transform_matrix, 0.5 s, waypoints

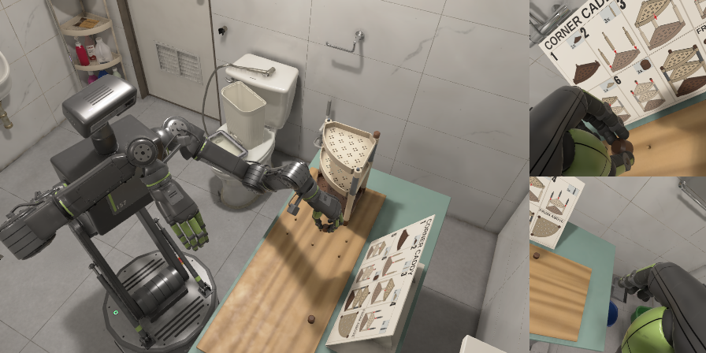R 426 -21 452, 0 0 -100, 100 0 0, 96, tips 15 -12 123, 21 106 124, 4 106 125, -13 107 122, -28 104 102. L 580 361 210, 1 3 -100, -88 -47 -2, 13, tips 15 -34 124, 21 -61 125, 4 -63 125, -13 -56 122, -28 -58 109. Base. Camera 992 -341 1338, -46 48 -75, 72 70 0
right matrix: 0.000 1.000 -0.003 0.426 1.000 0.000 -0.001 -0.021 -0.001 -0.003 -1.000 0.452; gripper: 0.096; thumb: 0.015 -0.012 0.123; index: 0.021 0.106 0.124; middle: 0.004 0.106 0.125; ring: -0.013 0.107 0.122; little: -0.028 0.104 0.102
left matrix: 0.466 -0.885 0.013 0.580 -0.885 -0.465 0.025 0.361 -0.017 -0.023 -1.000 0.210; gripper: 0.013; thumb: 0.015 -0.034 0.124; index: 0.021 -0.061 0.125; middle: 0.004 -0.063 0.125; ring: -0.013 -0.056 0.122; little: -0.028 -0.058 0.109
base: 0.000 0.000 0.000

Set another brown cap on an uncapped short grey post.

right matrix: 0.000 1.000 -0.003 0.426 1.000 0.000 -0.002 -0.020 -0.002 -0.003 -1.000 0.452
left matrix: 0.601 -0.799 -0.005 0.477 -0.797 -0.600 0.065 0.479 -0.055 -0.035 -0.998 0.321; gripper: 0.000; thumb: 0.015 -0.043 0.122; index: 0.021 -0.058 0.124; middle: 0.004 -0.057 0.123
